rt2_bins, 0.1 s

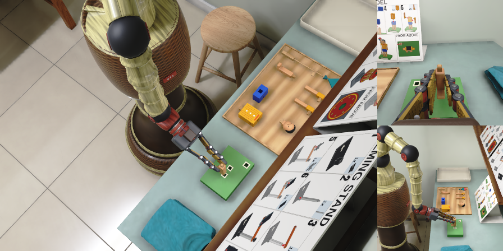R 574 -66 110, 88 21 -43, 23 -97 0, 19. Base. Camera 1010 -303 1541, -39 16 -91, 59 80 -12

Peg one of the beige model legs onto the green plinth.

0 129 128 126 128 128 128 237 128 128 128
